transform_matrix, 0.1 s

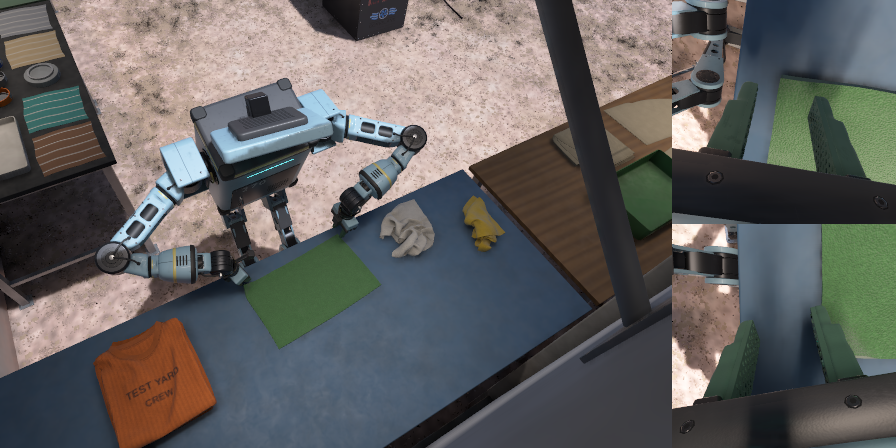R 291 -202 842, -13 34 -93, 98 21 -6, 40. L 298 202 847, -10 -13 -99, 99 1 -10, 40. Base. Camera 1070 -384 2323, -45 33 -83, 52 85 6
right matrix: -0.172 0.976 -0.134 0.291 0.916 0.208 0.342 -0.202 0.362 -0.063 -0.930 0.842; gripper: 0.040
left matrix: -0.027 0.995 -0.100 0.298 0.991 0.014 -0.134 0.202 -0.132 -0.103 -0.986 0.847; gripper: 0.040
base: 0.000 0.000 0.000

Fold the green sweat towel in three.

right matrix: -0.263 0.952 -0.155 0.283 0.907 0.299 0.296 -0.204 0.328 -0.063 -0.942 0.856
left matrix: -0.123 0.988 -0.097 0.298 0.987 0.112 -0.118 0.204 -0.105 -0.110 -0.988 0.867
